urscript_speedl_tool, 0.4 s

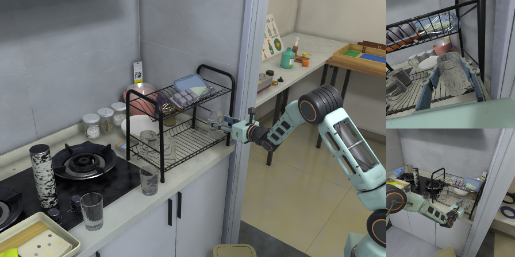R 130 719 1405, -66 12 74, 75 -1 67, 58. Base. Camera 860, 2 48 88, 100 -4 0

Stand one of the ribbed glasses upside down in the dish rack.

speedl(in_tool([-0.005, -0.002, 0.182, 0.00, 0.00, 0.00]), a=5)
rq_move(166)
set_base([0.000, 0.000, 0.000])
